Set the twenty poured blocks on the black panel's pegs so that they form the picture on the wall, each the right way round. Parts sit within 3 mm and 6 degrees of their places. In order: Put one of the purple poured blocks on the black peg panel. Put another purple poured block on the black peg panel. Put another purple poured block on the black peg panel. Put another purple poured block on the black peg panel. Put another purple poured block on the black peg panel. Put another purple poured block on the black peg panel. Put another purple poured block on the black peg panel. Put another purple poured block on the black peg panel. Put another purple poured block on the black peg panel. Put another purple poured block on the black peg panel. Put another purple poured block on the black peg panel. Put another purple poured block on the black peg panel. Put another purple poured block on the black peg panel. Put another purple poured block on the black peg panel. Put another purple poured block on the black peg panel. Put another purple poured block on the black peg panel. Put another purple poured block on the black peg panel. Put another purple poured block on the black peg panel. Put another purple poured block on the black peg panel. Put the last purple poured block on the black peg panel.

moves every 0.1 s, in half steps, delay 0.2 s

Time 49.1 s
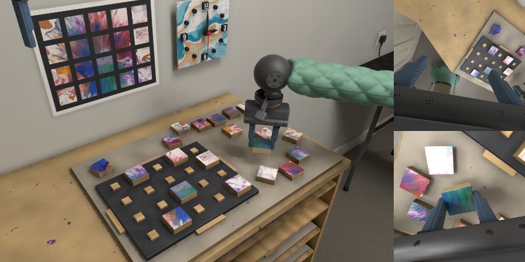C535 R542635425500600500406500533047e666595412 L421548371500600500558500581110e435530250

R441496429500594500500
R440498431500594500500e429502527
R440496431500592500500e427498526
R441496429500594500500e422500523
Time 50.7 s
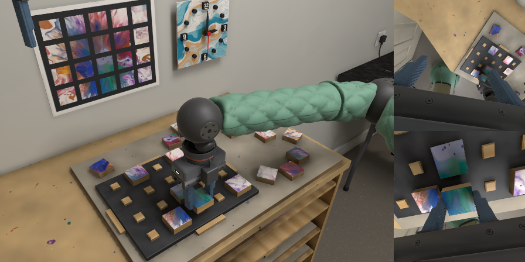C535 R502638381501600500580500560047e619597424 L421548371500600500558500581110e435530250

R500508498
R498518498502502500500
R500522498
R500518498
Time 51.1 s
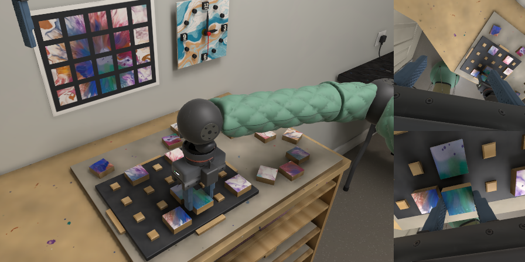C535 R502641381500600500580500560047e619597424 L421548371500600500558500581110e435530250

R500514498
R501510496500500500510
R501504496500500500505
hold
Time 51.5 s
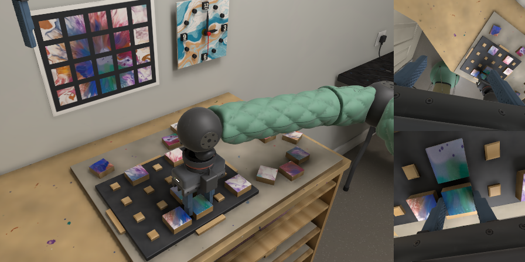C535 R502644381500600500580500559047e619599424 L421548371500600500558500581110e435530250

hold
hold
hold
hold
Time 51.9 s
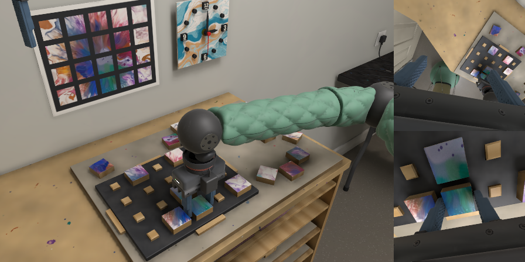C535 R502645381500600500580500559052e619599424 L421548371500600500558500581110e435530250

hold
R500476498e492490500
R502456500500498502512
R516448509500488502500
R538458524500476500500
R568472546500460500500
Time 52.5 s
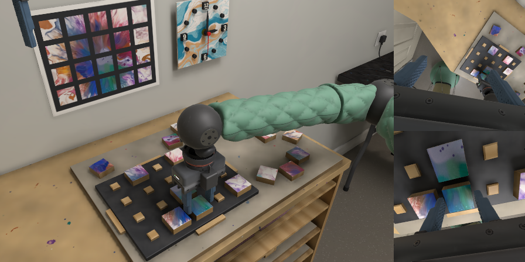C535 R502640381499600500580500560063e621596424 L421548371500600500558500581110e435530249

R593488566500446500500
R607498575500436500500
R609496577500434500500
R607496577500434498500
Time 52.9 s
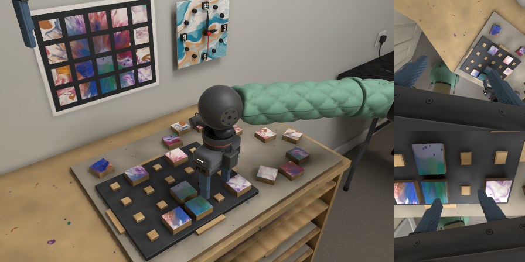C535 R517635392499600500557501582064e643596420 L421548371500600500559500581110e435530250

R605498576502434498500
R607498578502432500500
R607496577500434500500
R611496577500432498500
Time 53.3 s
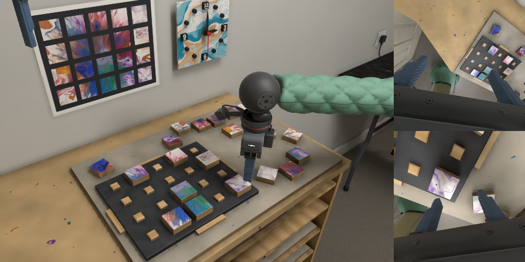C535 R539636408499600500514500599064e668595411 L421548371500600500558500581110e435530249

R609498577502432498500
R600504571502438500500e570498457
R591508565500444500500e559500461
R564512546500458500500e535502476
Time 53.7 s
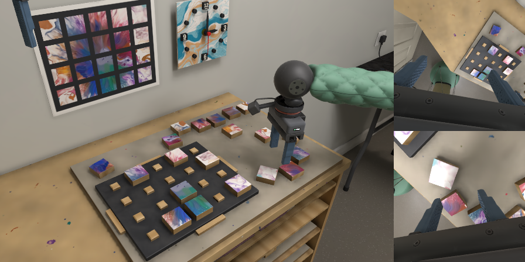C535 R559636422500600500473500596064e683593403 L421548371500600500558500581110e435530249

R541514529502474500500e517502487
R520512512502486498500
hold
hold
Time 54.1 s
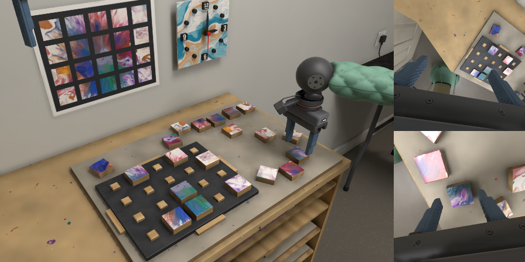C535 R574639433500600499444500583064e694593394 L421548371500600500558500581110e435531250

hold
R501514496
R501534496
R498538498
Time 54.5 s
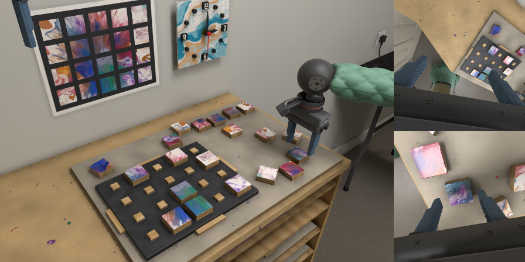C535 R574640433500600500443500582064e694593394 L421548371500600500558500581110e435530250

R498528498500500502476
R500512498
R503502496
R501496496
